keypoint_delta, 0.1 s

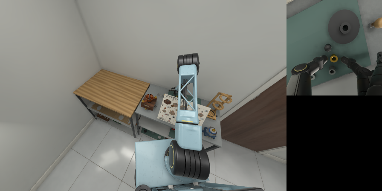R 439 943 785, -3 100 4, -64 -5 77, 40, tips 0 -33 175, 30 124 157, 0 31 178, -30 125 157. Base. Camera 985, 0 77 64, 100 0 0

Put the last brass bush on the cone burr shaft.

R500503500503501497497500504t500500500i500500500m500500500r500500500 B500500500
